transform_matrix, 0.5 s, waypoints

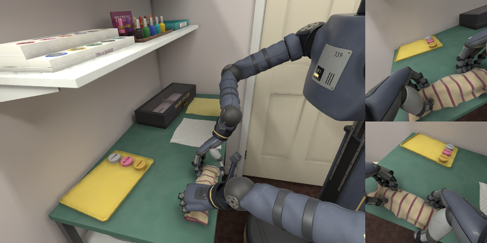R 484 97 498, -14 42 -90, 94 -23 -26, 70, tips 15 4 124, 21 89 126, 4 90 125, -12 90 122, -27 90 109. L 526 211 490, -1 -37 -93, -97 23 -8, 28, tips 15 -28 124, 22 -66 125, 4 -76 124, -12 -67 121, -28 -69 110. Base. Camera 524 623 1021, 8 -86 -50, -100 -6 -6
right matrix: 0.316 0.938 -0.145 0.484 0.878 -0.232 0.419 0.097 0.359 -0.260 -0.896 0.498; gripper: 0.070; thumb: 0.015 0.004 0.124; index: 0.021 0.089 0.126; middle: 0.004 0.090 0.125; ring: -0.012 0.090 0.122; little: -0.027 0.090 0.109
left matrix: -0.247 -0.969 -0.014 0.526 -0.900 0.235 -0.368 0.211 0.360 -0.079 -0.930 0.490; gripper: 0.028; thumb: 0.015 -0.028 0.124; index: 0.022 -0.066 0.125; middle: 0.004 -0.076 0.124; ring: -0.012 -0.067 0.121; little: -0.028 -0.069 0.110
base: 0.000 0.000 0.000

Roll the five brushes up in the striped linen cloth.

right matrix: 0.406 0.827 -0.389 0.490 0.859 -0.200 0.472 0.095 0.313 -0.526 -0.791 0.508; little: -0.027 0.092 0.108
left matrix: -0.243 -0.970 -0.020 0.526 -0.901 0.234 -0.365 0.211 0.359 -0.071 -0.931 0.487; gripper: 0.013; thumb: 0.015 -0.033 0.123; index: 0.021 -0.062 0.124; little: -0.028 -0.070 0.109
